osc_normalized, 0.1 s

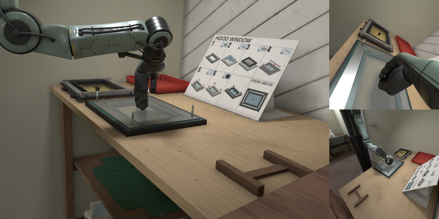R 626 3 38, -1 1 -100, 31 95 0, 7, tips 20 42 148, 30 68 150, 8 67 149, -13 52 68. Base. Camera 217 -880 283, 47 84 -26, 88 -48 5

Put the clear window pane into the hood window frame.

[-0.014, -0.004, -0.002, 0.000, 0.000, 0.000, 1.00, 0.000, 0.000, 0.000, 0.000, 0.000, 0.000, 0.000, 0.000, 0.000, 0.000, 0.000, 0.000, 0.000, 0.000, 0.000]
